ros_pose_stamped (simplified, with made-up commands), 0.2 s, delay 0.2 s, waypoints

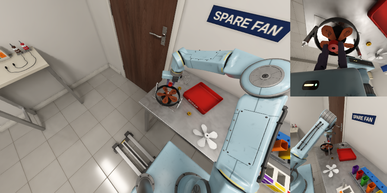R 452 405 141, -1 0 -100, 55 -84 -1, 25. Camera -7 232 661, 42 38 -83, 67 -74 0
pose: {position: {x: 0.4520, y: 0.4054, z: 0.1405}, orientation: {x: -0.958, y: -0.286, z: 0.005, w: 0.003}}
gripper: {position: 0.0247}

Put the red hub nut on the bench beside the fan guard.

pose: {position: {x: 0.5283, y: 0.4450, z: 0.0830}, orientation: {x: -0.993, y: -0.118, z: 0.001, w: 0.002}}
gripper: {position: 0.0000}
